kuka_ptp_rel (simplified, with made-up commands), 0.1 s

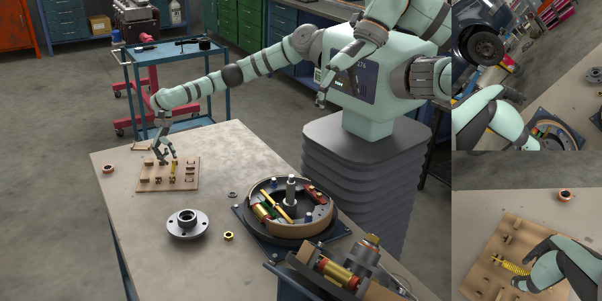R joints 44 48 -29 57 102 -86 76, 563 -339 61, -20 71 -67, 66 -41 -63, 14, tips 13 20 105, 13 58 106, 5 36 63. L joints 100 87 -55 110 127 -110 83, 444 279 479, 0 1 -100, -100 0 0, 81, tips 13 10 103, 18 -89 104, 3 -90 105. Torso joints 317. Base. Camera 1031 804 814, -45 -73 -51, -84 54 -3

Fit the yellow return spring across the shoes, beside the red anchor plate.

R: PTP_REL {A1 -0.05, A2 -0.30, A3 -0.03, A4 -0.36, A5 -0.26, A6 0.32, A7 -0.34}
R: GRIP(14.6)
